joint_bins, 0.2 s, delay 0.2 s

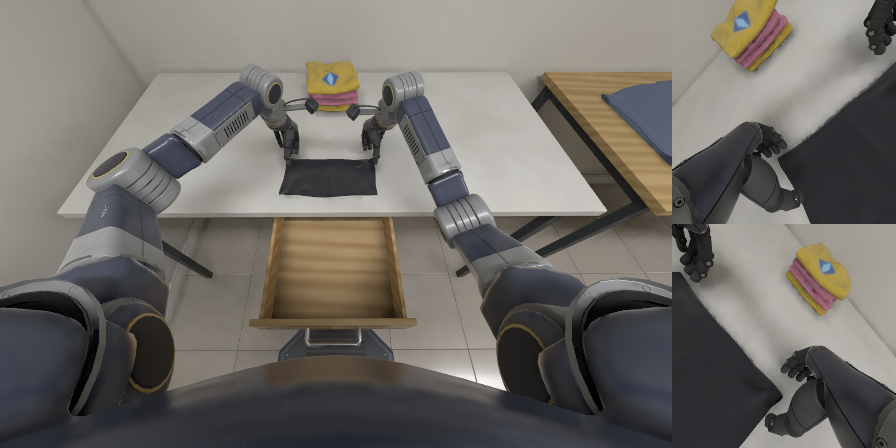R joints 8 60 -34 58 28 -85 8, 644 -110 846, -20 -5 -98, 95 24 -21, 63, tips 15 8 124, 21 85 125, 4 86 125, -12 86 121, -27 88 109. L joints 21 77 -76 56 63 -77 28, 632 137 847, -31 3 -95, -95 10 31, 63, tips 15 -8 125, 21 -86 125, 4 -86 125, -12 -86 121, -28 -89 109. Torso joints 502. Base. Head 0 60. Camera 102 0 1346, 50 0 -87, 0 -100 0

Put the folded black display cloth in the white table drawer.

130 128 129 133 134 129 117 167 128 128 128 128 128 128 128 128 128 128 128 128 128 128 128 133 128 132 136 132 130 114 166 128 128 128 128 128 128 128 128 128 128 128 128 128 128 128 128 128 128 128 128 128
